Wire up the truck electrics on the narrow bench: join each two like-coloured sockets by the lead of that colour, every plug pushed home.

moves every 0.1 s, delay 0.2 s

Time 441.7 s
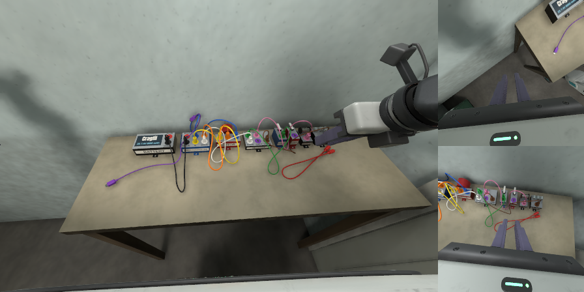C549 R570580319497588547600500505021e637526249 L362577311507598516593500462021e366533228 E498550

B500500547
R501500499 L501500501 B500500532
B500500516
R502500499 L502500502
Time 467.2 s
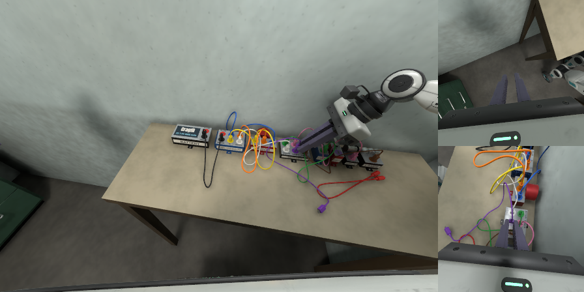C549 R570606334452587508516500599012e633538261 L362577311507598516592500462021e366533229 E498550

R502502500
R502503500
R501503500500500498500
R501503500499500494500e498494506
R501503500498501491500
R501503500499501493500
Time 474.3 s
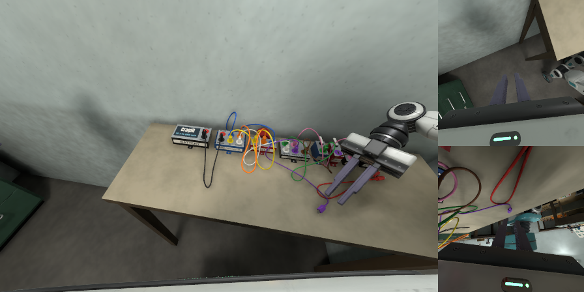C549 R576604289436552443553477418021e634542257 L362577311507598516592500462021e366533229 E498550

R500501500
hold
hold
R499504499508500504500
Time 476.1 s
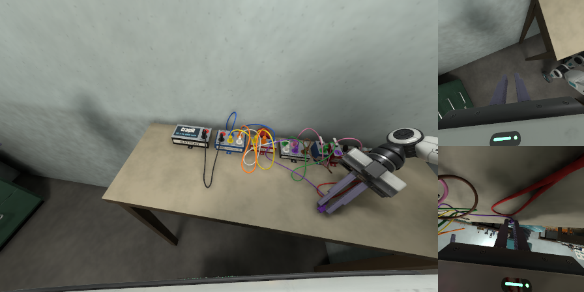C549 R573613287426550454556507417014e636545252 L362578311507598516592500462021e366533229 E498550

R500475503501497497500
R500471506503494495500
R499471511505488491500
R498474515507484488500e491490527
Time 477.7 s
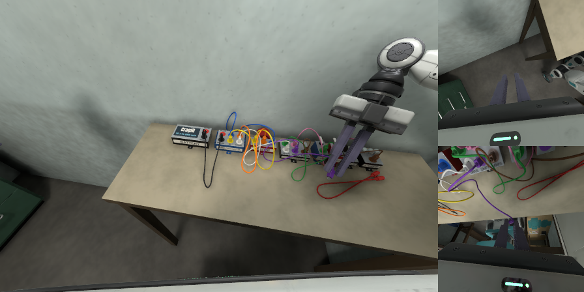C549 R573589300468579447586500448014e629534269 L362578311507599516592500462021e366533229 E498550

L502499502 B500500448
R501500499 B500500445
B500500452
B500500467
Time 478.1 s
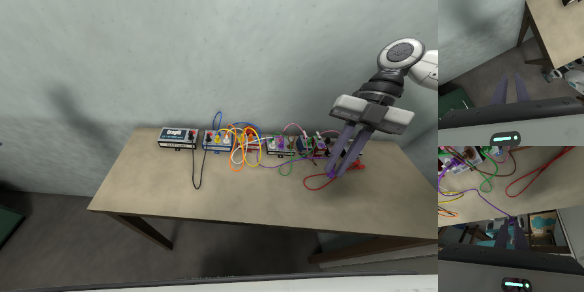C549 R573589300468579447586500448014e629534269 L362578311507598516592500462021e366533229 E498550

B500500486
R498500501 L498501498
hold
R500500500 L500500500
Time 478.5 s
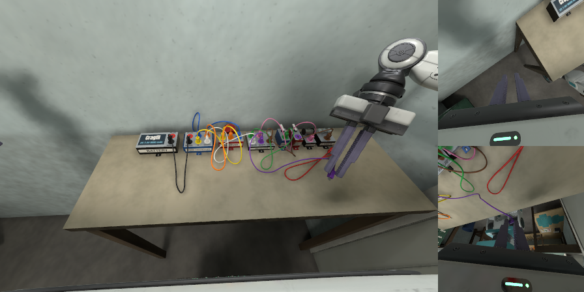C549 R573589300468579447585500448014e629534268 L362577311506599516592500462021e366533229 E498550

hold
hold
hold
R500500507507490497500
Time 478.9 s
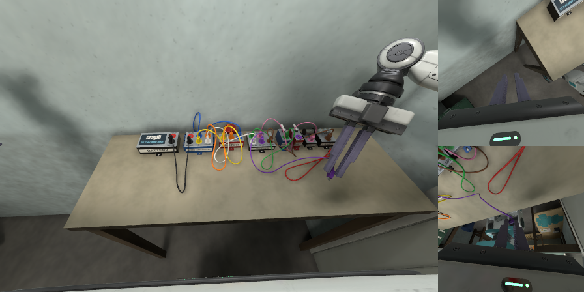C549 R573589300468579447586500448014e629534269 L362578311507599516592500462021e366533229 E498550

R501501513513481494500
R501501516516478493500
R501501516517478494500
R501501516517478496500
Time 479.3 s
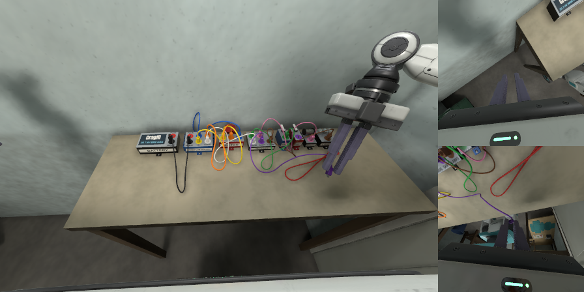C549 R573589302479585451592500461014e627533271 L362577311507599516592500462021e366533229 E498550

R501501516517477498500
R502501517517478499500
R502501517517478500500
R502501516517478502500e509499487
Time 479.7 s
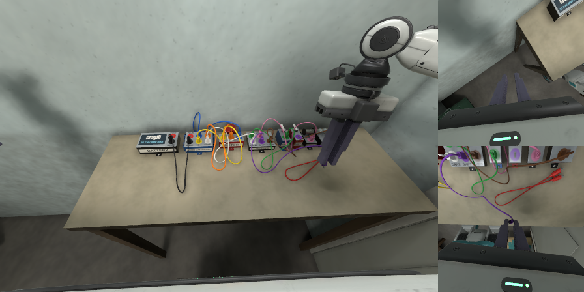C549 R573590310498596472600500495014e625531274 L362578311507599516592500462021e366533229 E498550

R502501516517478504500e512501482
R502501516517478505500e514502477
R502502517516478507500
R501501517515478508500
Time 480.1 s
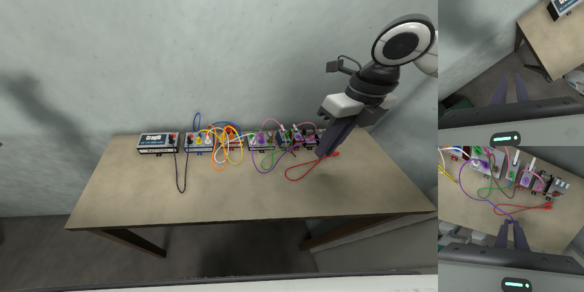C549 R574591317501600498596500529014e629531268 L362578311507599516592500462021e366533229 E498550

R501502517515478509500
R501502517514478510500
R501503517513478511500
R501503520511479511500
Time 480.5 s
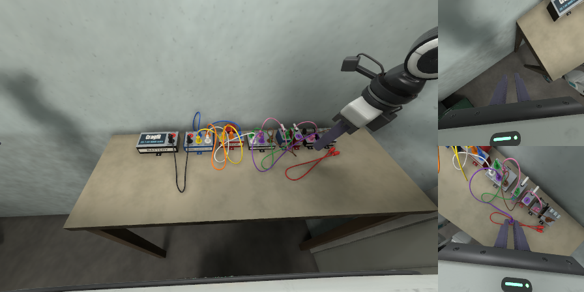C549 R575590325486597519581500559014e635533257 L362577311507598516592500462021e366533229 E498550

R501503524509483510500
R500504529505490506500
R498505531
R498505528
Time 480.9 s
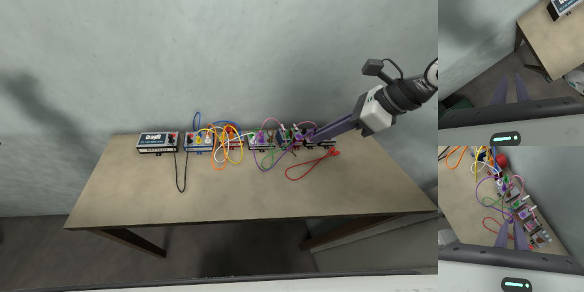C549 R575592334463589527559500580014e637536250 L362577311507598516592500462021e366533229 E498550

R499505524
R500506517
R500508511e497499507
R500510505e499499503
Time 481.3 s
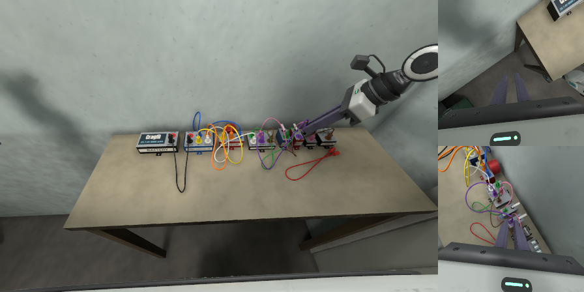C549 R574594346461588527557500582014e633537260 L362577311507599516592500462021e366533229 E498550

R500511500
R500510498
R500506496
R500503494
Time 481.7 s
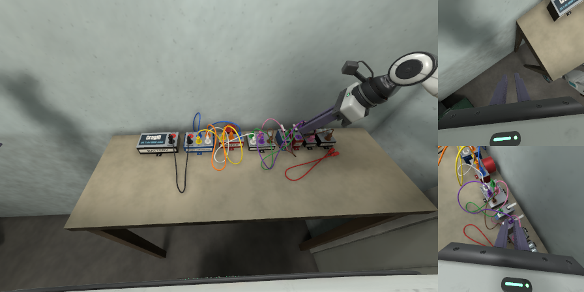C549 R574599349461588527557500582014e632538262 L362578311507599516592500462021e366533229 E498550

R500501494
R500501496
hold
hold
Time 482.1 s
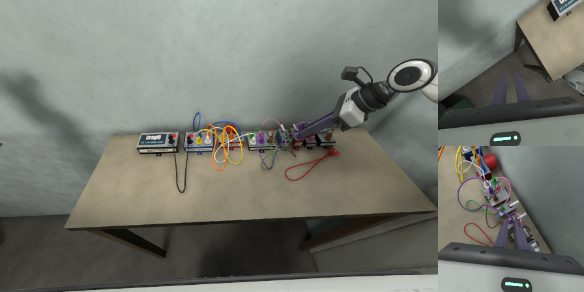C549 R574601347461588527557500582014e633538261 L362578311507599516592500462021e366533229 E498550

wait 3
R500502500
R500504500
R500506500
R500508500
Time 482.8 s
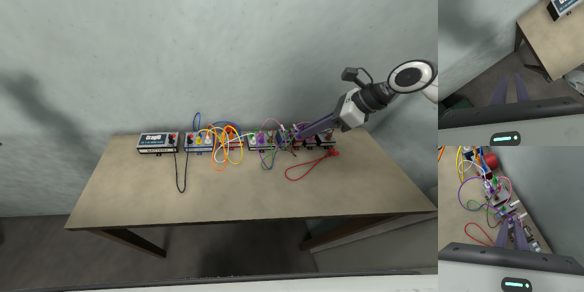C549 R574601346461588527557500582014e633539260 L362578311507598516592500462021e366533229 E498550

R501512500
R501515499
R501513499
R501511499
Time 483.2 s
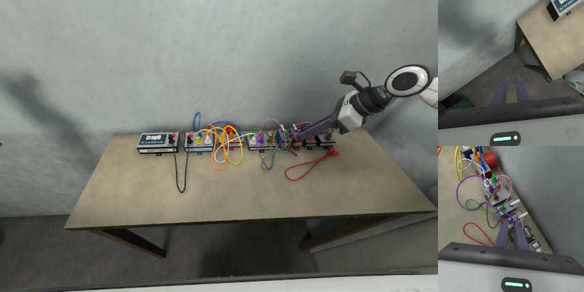C549 R574603347461588528557499582014e633539261 L362578311507598516592500462021e366533229 E498550

R501506499
R500500499
R500499500
hold
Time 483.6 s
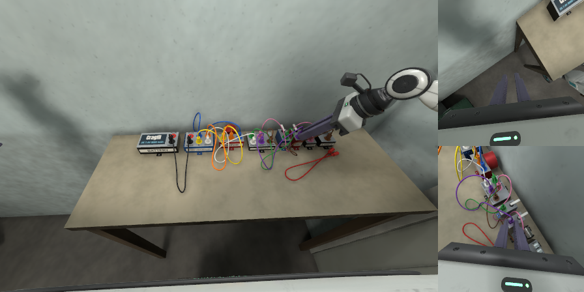C549 R574603346460587529557499582014e634539260 L362578311507598516592500462021e366533229 E498550

hold
hold
R500499500500500500510
R500499500500500500506
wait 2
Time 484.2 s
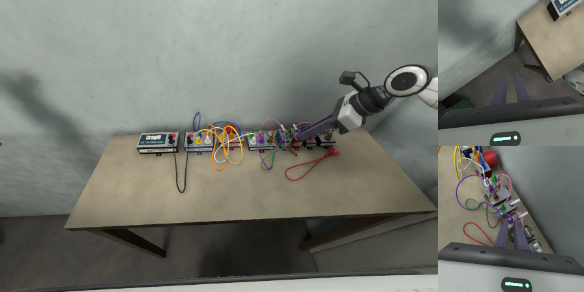C549 R574603346461588527557500582014e633539260 L362578311507599516592500462021e366533229 E498550

hold
hold
R502496498
R505489496
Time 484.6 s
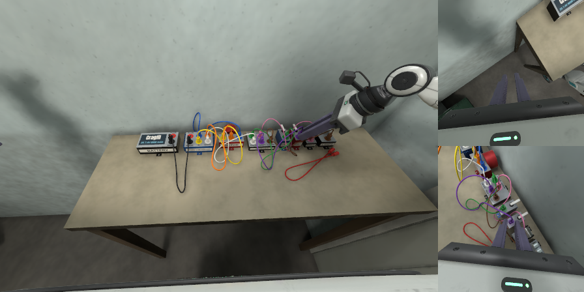C549 R574603346461588527557500582020e633539261 L362578311507598516592500462021e366533229 E498550

R507480495499498498500
R509473494496495494500
R509472493493491488500
R507475492490488483500e484481528
